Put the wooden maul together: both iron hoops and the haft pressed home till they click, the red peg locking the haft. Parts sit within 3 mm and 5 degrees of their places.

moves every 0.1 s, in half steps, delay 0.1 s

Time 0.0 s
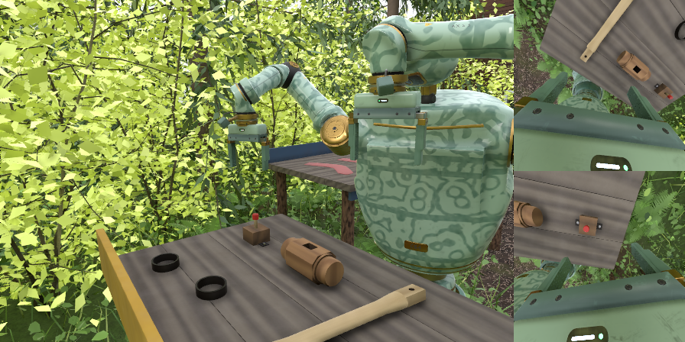C513 R492559509500600501419500559110e528488569 L560539417500600500419500558110e628490394

hold
R502494501 L502494501
R501482503e509472495 L503482503e505480509
R503468503e509450493 L503466503e507462514
R503456503499500502500e508442497 L503454503499500502500e508454517
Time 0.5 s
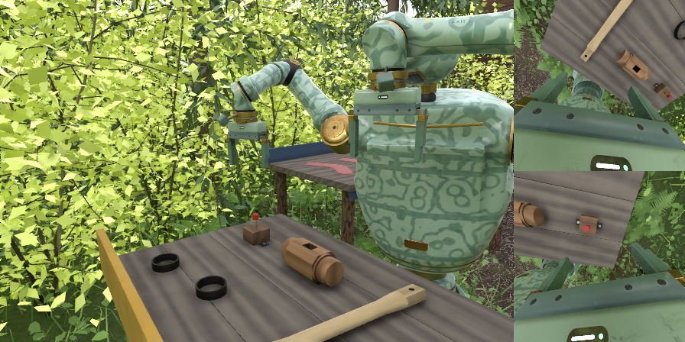C513 R492555510501600501419500559110e530483568 L560535418500600500419500558110e629486396

R504448502e508444497 L503448503e506454518
R501448498e505446498 L500448500e504458515
R500454500e500452500 L501454498e503460514
R500458500e499454502 L500458500e503460512
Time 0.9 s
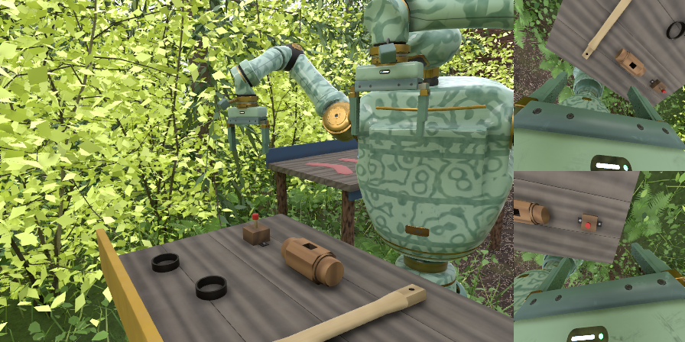C513 R492544510500600500419500559110e531471568 L560524418500600500419500558110e630477399

R502458501e500454500 L501458503e503460514
R500456500e500454500 L500458500e501460513
R501458498e497456501 L501460498e502462512
R501462498e496458500 L501462498e502462512
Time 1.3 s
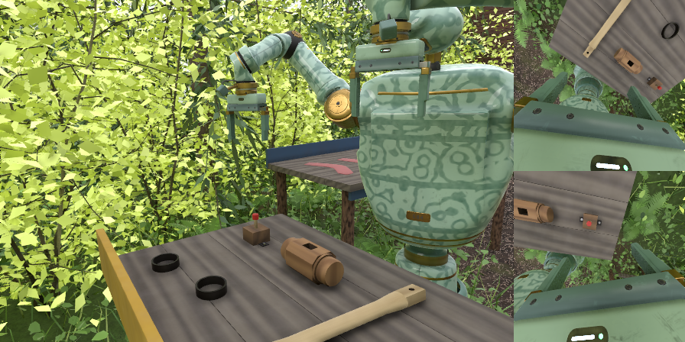C513 R492535510500600500419500559110e531461568 L560515418500600500419500558110e631468402

R500464500e496460500 L500462500e502462512
R500466500e494460499 L500466500e501466509
R500474500e491464501 L499476497e498472504
R501488498501500498500e492482499 L499490497500500500500
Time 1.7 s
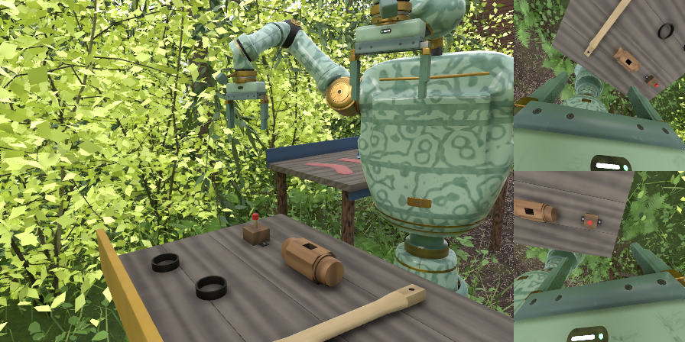C513 R492528510500600501419500559110e529452568 L560508418500600500419500558110e631460404

R499498497e496496498
Re501500498
L500496500500500500500
hold
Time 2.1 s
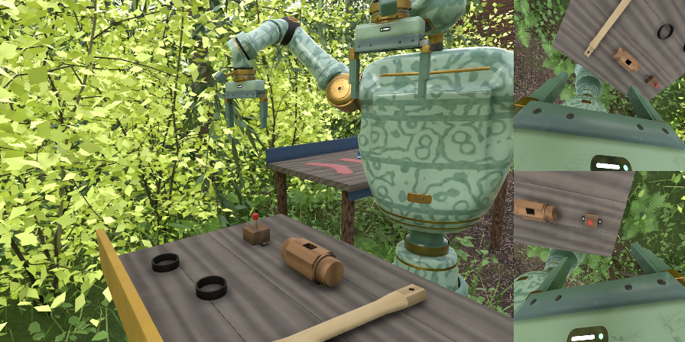C513 R492528509501600501419500559110e528452567 L559508417500600500419500558110e630460404

hold
L502498501 B501498493
B503495479
B505492463
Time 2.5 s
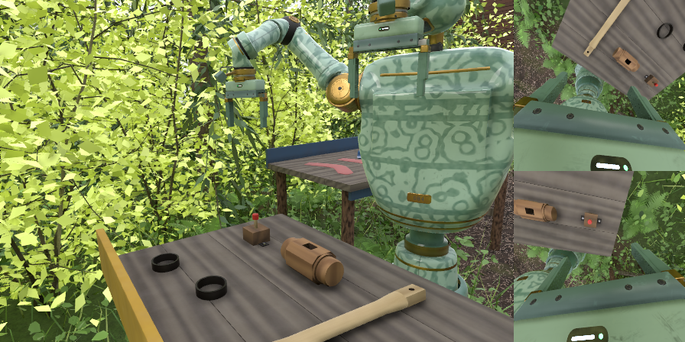C513 R491527513501600501421500561110e529452570 L557508419500600501420500560110e627460404

B507489450
R498500504 B508486440
B509484432
B510484431
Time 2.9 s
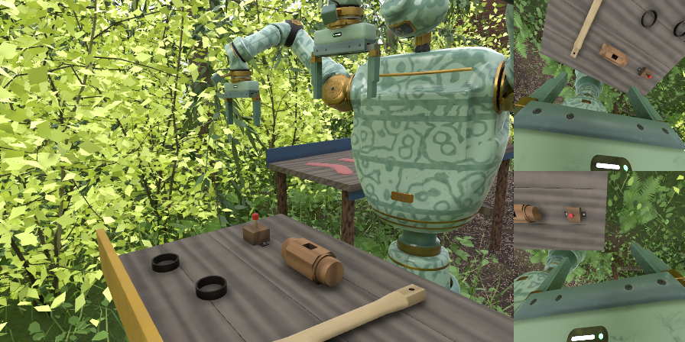C513 R488528537501600501433500574110e536452587 L536508434500600500432500573110e603460406

B510485432
B508486436
B507487446
B506490459
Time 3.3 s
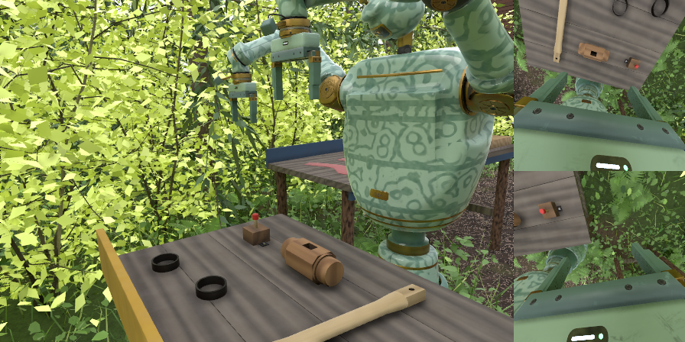C513 R490528564501600500448500586110e546452603 L517508453501600500447500585110e577460414

B504494473
hold
hold
hold
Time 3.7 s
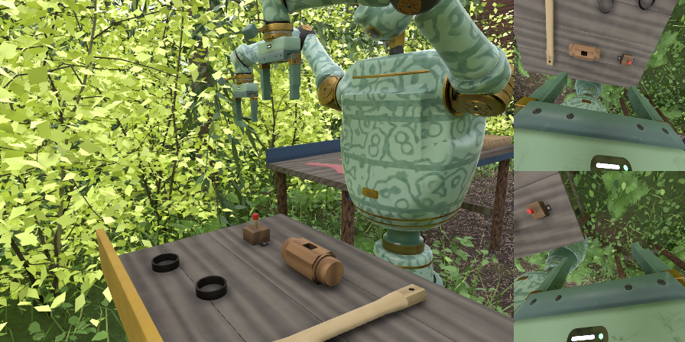C513 R491528571501600500452500588110e549452607 L513508458500600500451500587110e571460416

hold
hold
hold
hold
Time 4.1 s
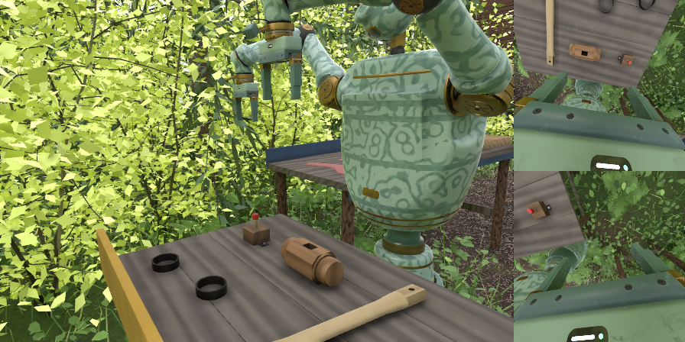C513 R491528571501600500452500588110e549452607 L513508459500600500451500587110e571460416

hold
R498500504
R493504510497502503500
R486508518491506505500e505528528
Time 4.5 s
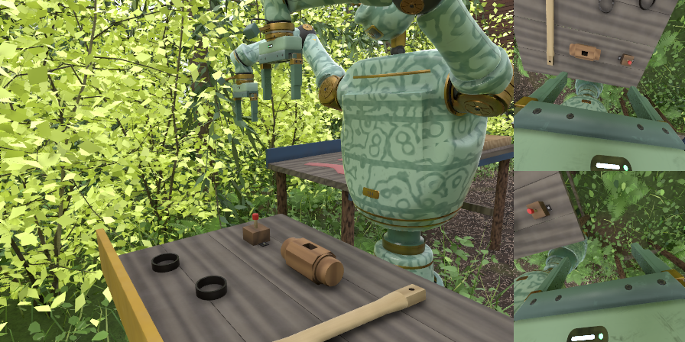C513 R490528571500600500453500588110e549453608 L513508458500600500451500587110e571460416

R481514524488508508500e505546544
R474524530487510510500e505560550
R466534529485510511500e500574550
R460544522482510512500e494588550
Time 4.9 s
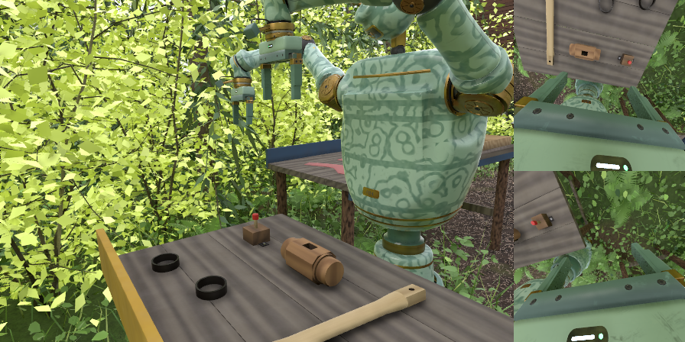C513 R484533577493599489458507591110e549466618 L513508458500600500451500587110e571460416

R455552509482508512500e483598545
R450558494483502510500e469600532
R443562476485498511500e456606521
R436560455488496512500e442600503
